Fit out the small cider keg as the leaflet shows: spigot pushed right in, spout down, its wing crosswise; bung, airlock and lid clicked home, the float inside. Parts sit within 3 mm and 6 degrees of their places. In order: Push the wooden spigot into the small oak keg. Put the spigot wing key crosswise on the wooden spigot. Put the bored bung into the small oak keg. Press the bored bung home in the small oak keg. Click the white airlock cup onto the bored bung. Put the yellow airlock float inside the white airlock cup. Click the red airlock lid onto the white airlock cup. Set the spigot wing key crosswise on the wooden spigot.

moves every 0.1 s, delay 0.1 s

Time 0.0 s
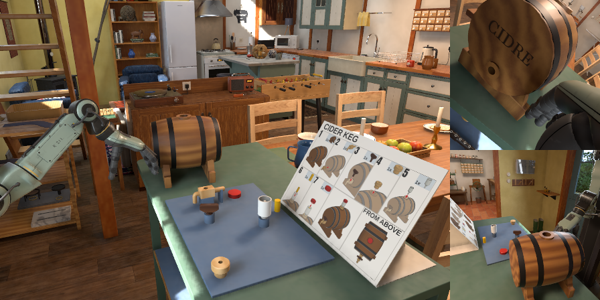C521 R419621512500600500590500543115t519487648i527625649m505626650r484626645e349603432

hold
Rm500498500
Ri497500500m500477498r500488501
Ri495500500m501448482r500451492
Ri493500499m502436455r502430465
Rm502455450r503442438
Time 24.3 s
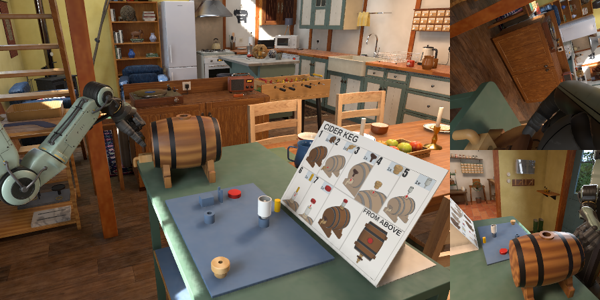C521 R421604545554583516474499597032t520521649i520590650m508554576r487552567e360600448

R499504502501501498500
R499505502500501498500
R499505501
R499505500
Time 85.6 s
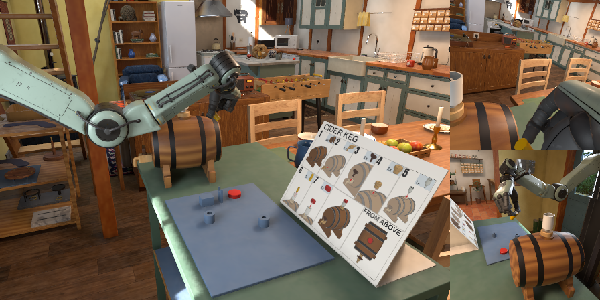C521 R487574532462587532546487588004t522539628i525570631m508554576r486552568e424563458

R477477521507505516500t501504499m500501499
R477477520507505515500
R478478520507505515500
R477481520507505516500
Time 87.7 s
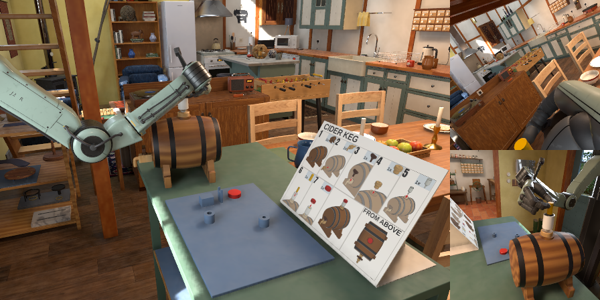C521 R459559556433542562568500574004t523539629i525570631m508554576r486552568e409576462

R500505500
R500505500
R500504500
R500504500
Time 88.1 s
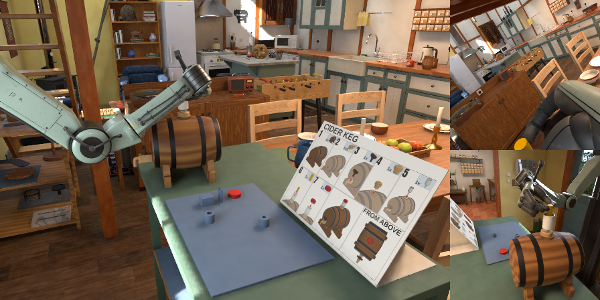C521 R459561556433542562568500574004t523539629i525570631m508554576r486552568e409576461

R500505500
R500505500
R500504499
R500504499
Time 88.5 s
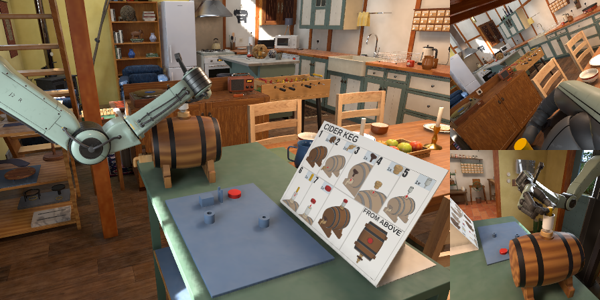C521 R459563556433542562568500574004t523539629i525570631m508554576r486552568e408577461

hold
hold
hold
Rt500502499i500497498
Rt501500500i500499500
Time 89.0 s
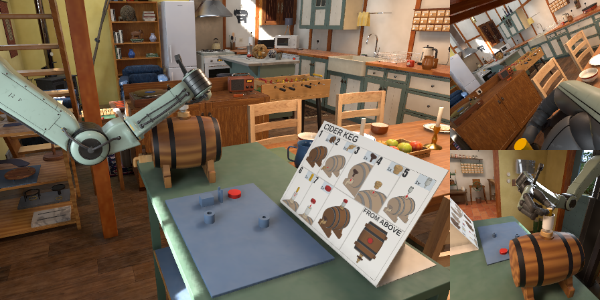C521 R459564556433542562568500574004t523539629i525570631m508554576r486552568e408577461

Rt500499500i500501500
hold
Rt500499500i500502500
Rt500499500
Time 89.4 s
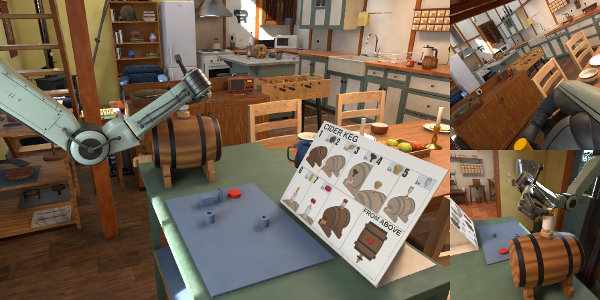C521 R459564556433542562568500574006t523537629i524571631m508554576r486552568e408577461

Rt500495500i500505500m500500501r500500501
Ri499507500m500499506r500498505
Rt500497500m500499507r500499506
Rt499500500m500500507r500499506
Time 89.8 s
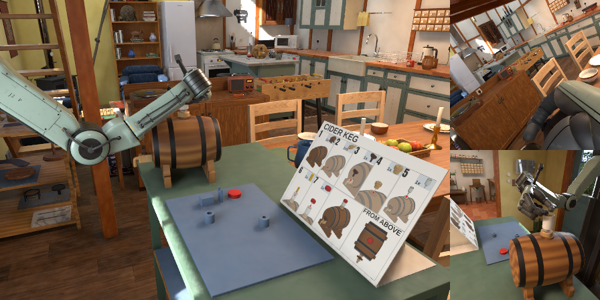C521 R459564556433542562568500574014t523533629i524577631m508554579r486551571e408577461

Rm500500507r501499506
Rm500499506r501498505
Rm500499505r500498504
Rr500499502
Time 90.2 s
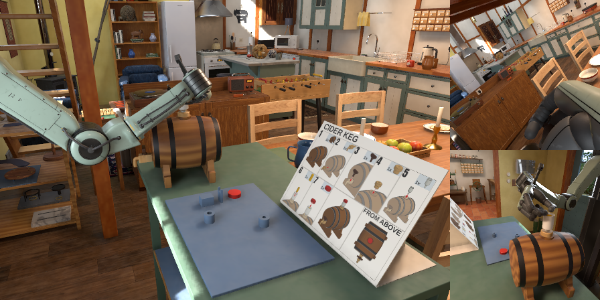C521 R459564556433542562568500574014t522533629i523579631m508553587r487549578e408577461

hold
R500495500t500499500i499501500
R499486500
R499481500t500498500i499502500
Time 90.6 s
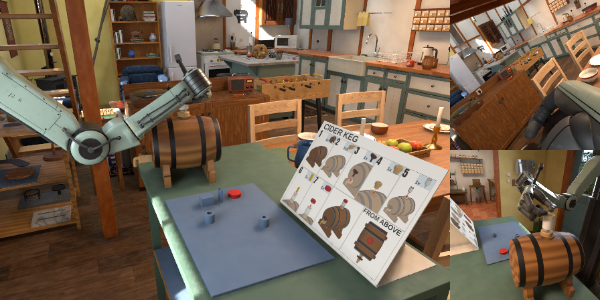C521 R459562556433542562568500574014t522533629i523579631m508553590r487548579e409577461

R500481500i500502499
R500486501
R500493501
R500499500
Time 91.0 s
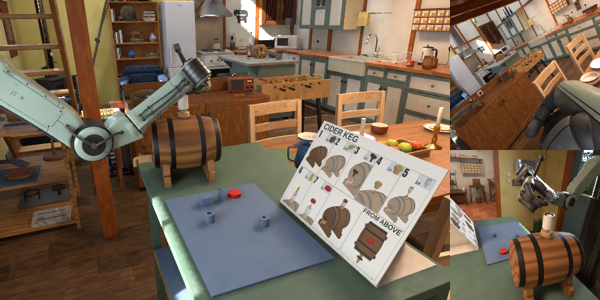C521 R459556556433542562568500574017t522531629i523582630m508553590r487548579e410575462

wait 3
Ri500500501
Rt501497505i500505507m500500505
Rt500486515i501518517m499506526
Rt502474519i503533518m498533551
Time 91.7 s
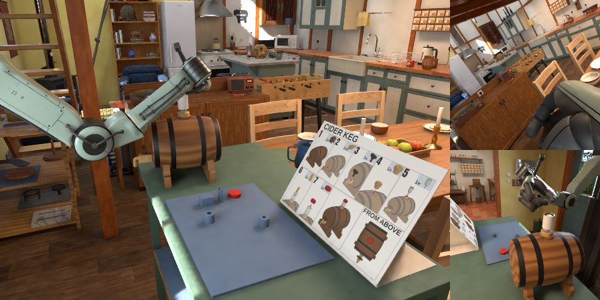C521 R459556556433542562568500574021t523529632i523585636m508552593r487548579e410575462

Rt498465513i504532510m499563551
Rt498472504i507522501m501559530
Rt497484499m503540507
Rt498493498i503504499m502517499
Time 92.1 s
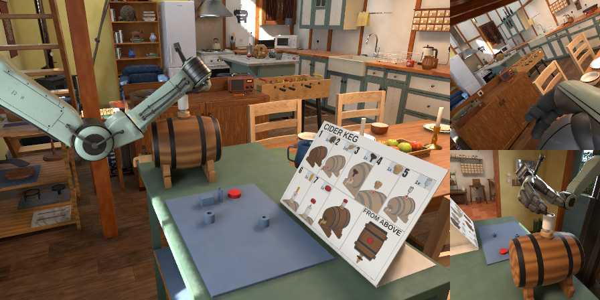C521 R459556556433542562568500574108t521492649i529623650m507614650r487548579e410575462

Rm501508500
Rm500503500
R500500499500500499500t500506501i500496501m500498500
R506499494498498495500t500509501i500492501m500493500
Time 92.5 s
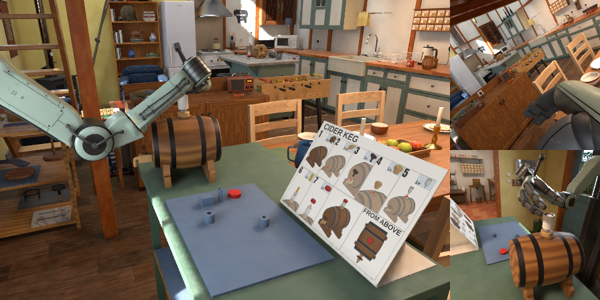C521 R459556556433542562568500574115t519487647i530625649m508626650r487548579e410575462

R514498486496495491500t500512501i500490501m500491500
R520500480494493488500t500511500i501490500m500490500
R523505477493492486500t500511500i501490500m500490500
R523510477494491484500t500510500i500490500m500489500
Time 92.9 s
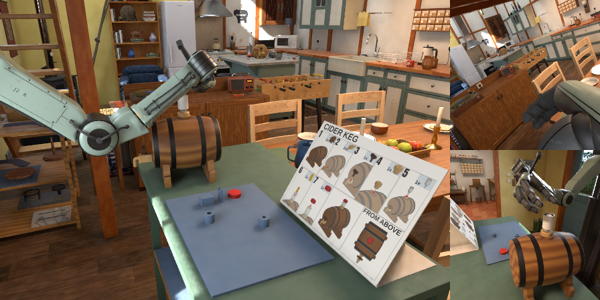C521 R466556549436555553561495579092t520502648i531612650m508614650r487548579e418568461

R522514478494491484500t500508500i500490500m500489500
R522519478493492485500t500507500i500491500m500489500
R522524477493492485500i500496500m500495500
R522529477493491484500t500499500i500500499m501500500
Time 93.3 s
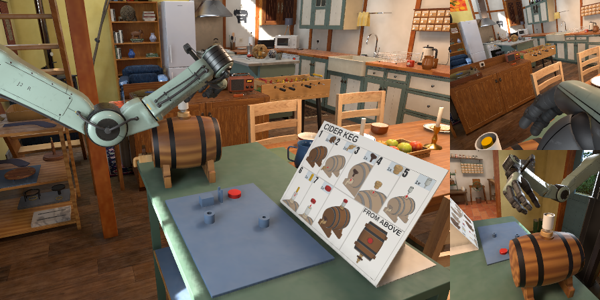C521 R476565539445574539548491587069t520512648i531600650m508600650r487548579e424562459

R523533477493491484500t500504500i500498500m500498500r500500499
R522536477493492484500t500501500i500499500m500499500r500500501
R520539478493492485500
R519541478494492485500i500499500m500499500r500500501
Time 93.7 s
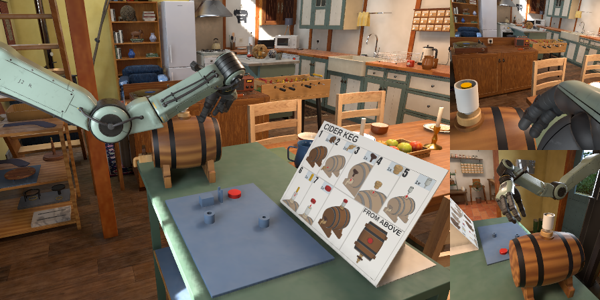C521 R487581528460588524534490594065t520515648i531598650m508599650r487548580e426561457

R520542479494493485500
R519543479494493486500
R519543479494492486500m500499500
R519543479494492485500
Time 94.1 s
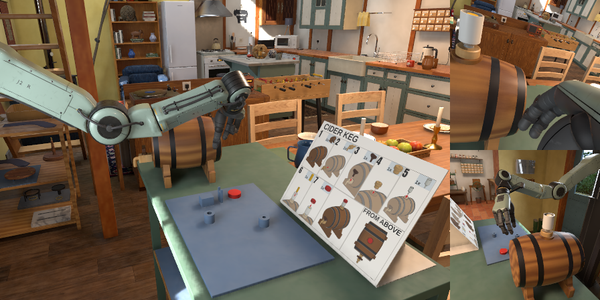C521 R496600517477597512521493598065t520514648i531598650m508598650r487548580e427561454

R519542480494493485500
R516542483495494487500
R512540486496495490500
R508536491497497493500
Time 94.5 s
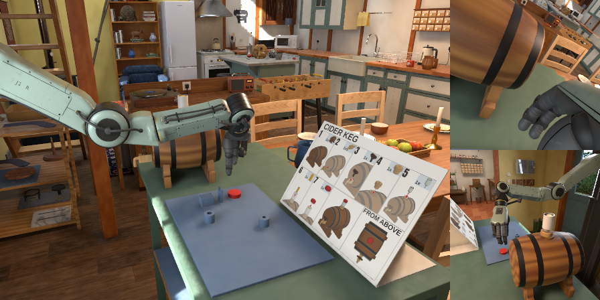C521 R504619508496600502509498600065t520514648i531598650m508598650r487548580e426562453

R504529496
R501517499
hold
R500500500
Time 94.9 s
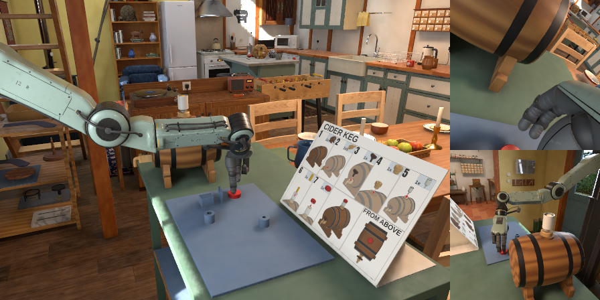C521 R506630507500600500507500600065t520514648i531598650m508598650r487548580e427562452

hold
Rt500501500i500499500m500499500
R501502500t500503500i500498500m500498500r500500499
R500506500t500501500i500499500m500499500
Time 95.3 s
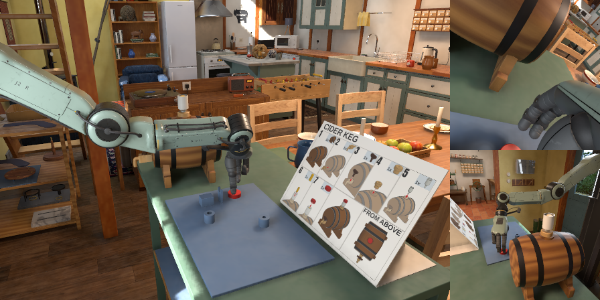C521 R506630507500600500507500600064t520514648i531597650m508597650r487548580e427562452

R500510500t500503500i500497500m500497500
R500513500t500504500
R500513500t500501500i500499500m500499500
R500512500t500502500i500498500m500498500
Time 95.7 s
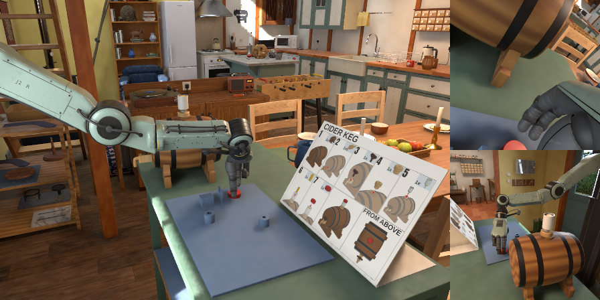C521 R506635506500600500507500600057t520518648i531594650m508594650r487548579e428560453

R500507500t500505500i500497500m500497500
Rt499500500i500499500m500499500
Rt499500500
Rt499500500i500499500m500499500
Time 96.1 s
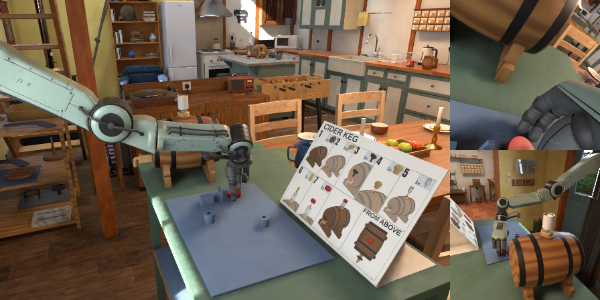C521 R506637506500600500507500600053t519520649i531592650m508593650r487548579e429559453

Rt500504500i500495500m500495500
hold
Rt500505500i500495500m500495500
Rt500504500i500495500m500495500
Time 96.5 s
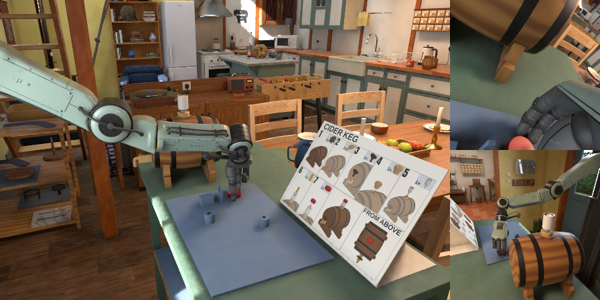C521 R506637506500600500507500600047t519522649i531588650m508588650r487548579e429559453

Rt500504500i500495500m500495500
Rt500505500i500495500m500495500
Rt500505500i500495500m500495500
Rt500501500i500499500m500499500
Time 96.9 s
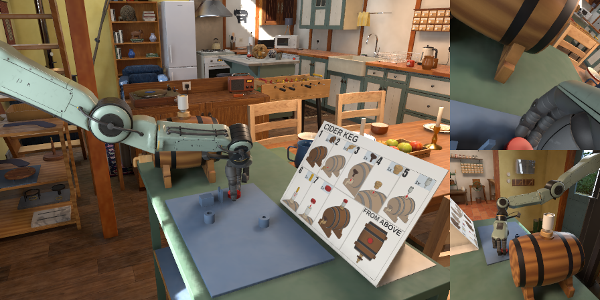C521 R506637506500600500507500600040t519523649i531582650m508582650r487548579e429559453

Rt501508499i499497499m500498499
Rt501515497i499495498m500495498r500500497
Rt502521496i499492498m500492497r500500496
R500500500t501519496
R500494500t501519496i499490498m499491497r500500497
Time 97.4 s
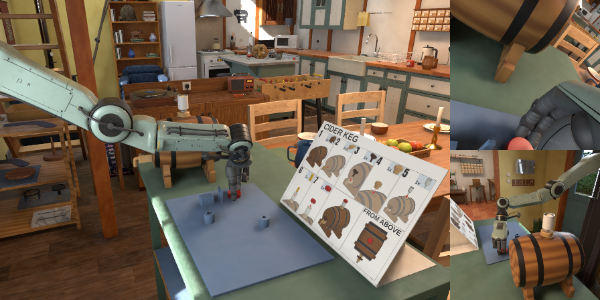C521 R506637506500600500507500600037t519526649i531582650m508582650r487548576e429559453

R500486500r500500497
R500483500r500500497
R500484500t502518496m500491497r500501497
R500490500r500501497
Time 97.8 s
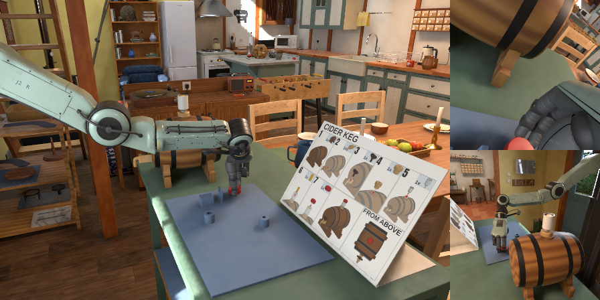C521 R506632506500600500507500600037t519526649i531582650m507582650r487548573e427561452

hold
Rr500501497
hold
R500498500
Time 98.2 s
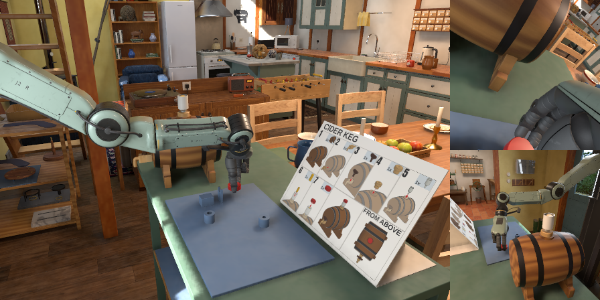C521 R506630506500600500507500600037t519526649i531582650m508582650r487550569e427562452

R499487501r500502499
R497472502
R493461507499502500500
R488456512499504500500
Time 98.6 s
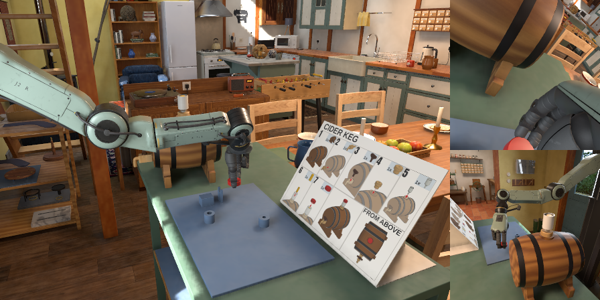C521 R505621507501600500508500600037t519526649i531582650m508582650r487552567e424564453

R484455516500505501500
R481455519500505501500
R481456521500506501500
R480456522500506501500
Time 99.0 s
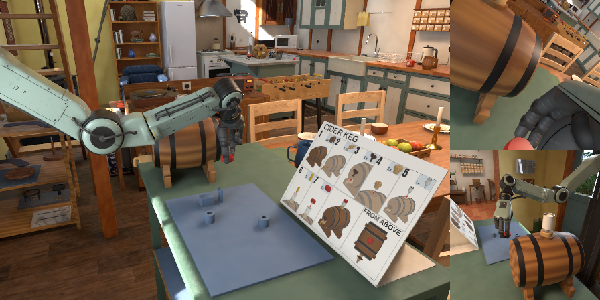C521 R498601515501600500516500599037t519526649i531582650m508582650r487552567e420568457

R479457522500506501500
R478457523500507501500
R477458524500507501500
R476459524500507501500
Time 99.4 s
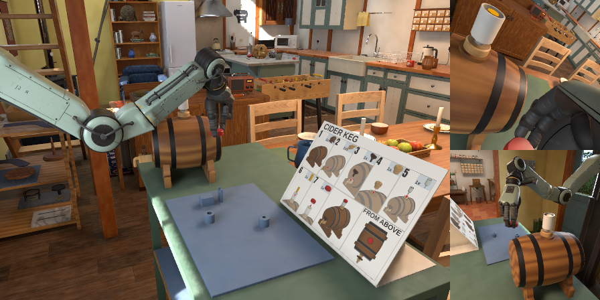C521 R489582524500600500526500596037t519526649i531582650m508582650r487552567e418567463

R476460525500507501500
R475462527500508500500
R472467530500508500500
R469472532500509501500
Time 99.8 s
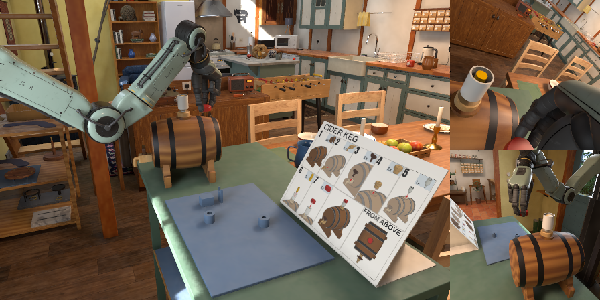C521 R478565536500600500538499593037t519526649i531582650m508582650r487552567e415564473

R467478534500510501500t503518496
R467484535500510500500
R472494529500508500500
R480504520500506500500
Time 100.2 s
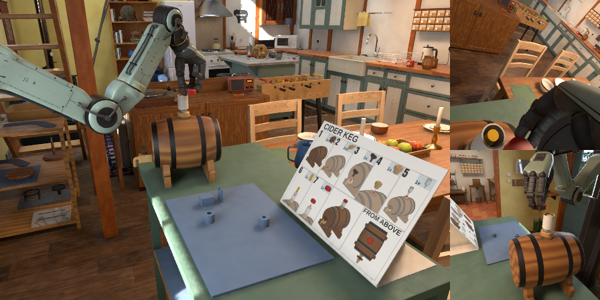C521 R466557549500600501550500587037t519526649i531582650m508582650r487552567e410562483

R490506510500503500500
R497503503
hold
hold
